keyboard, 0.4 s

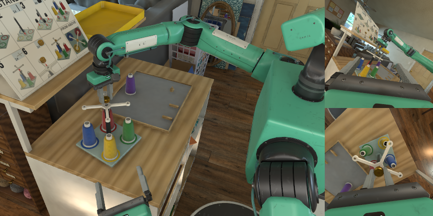R -171 621 785, 0 100 0, -70 0 -71, 27. L -76 616 426, -31 -20 93, 90 -36 23, 110. Base. Camera 865, 4 64 77, 100 -7 0

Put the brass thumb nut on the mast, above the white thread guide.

R> f15 x27
